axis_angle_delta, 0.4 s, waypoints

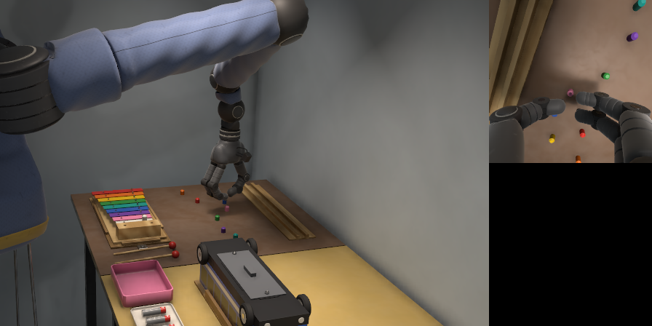R 816 -79 42, -1 0 -100, -99 14 1, 15, tips 0 -19 158, 15 18 160, -15 18 160. Base. Camera -524 -1239 719, 74 60 -31, 65 -76 6

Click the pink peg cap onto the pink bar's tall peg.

position: 0.2 0.0 -3.3; rotation: -0.17 -0.97 -0.16 0.5; gripper: 1.4; thumb: 0.0 0.0 0.0; index: 0.0 0.0 0.0; middle: 0.0 0.0 0.0
base: 0.0 0.0 0.0
